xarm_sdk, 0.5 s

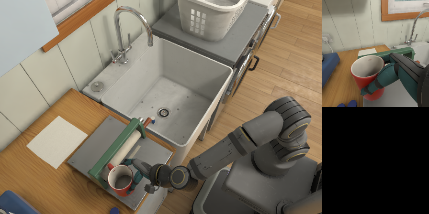R 466 400 116, 42 64 -65, 84 -55 1, 70, tips 12 -4 105, 18 80 107, 3 78 107. Camera 243 532 875, 30 -47 -83, -84 -54 0
arm.set_servo_cartesian([465.8, 399.7, 116.1, 179.5, -49.7, 57.2])
arm.set_gripper_position(743)
arm.move_thumb(12.1, -4.0, 104.9)
arm.move_index(17.5, 80.2, 106.6)
arm.move_middle(3.2, 77.8, 106.6)

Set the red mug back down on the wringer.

arm.set_servo_cartesian([467.2, 404.9, 62.6, 180.2, -49.9, 57.9])
arm.set_gripper_position(585)
arm.move_thumb(15.2, 39.0, 102.8)
arm.move_index(17.1, 58.3, 107.5)
arm.move_middle(4.0, 58.6, 104.4)
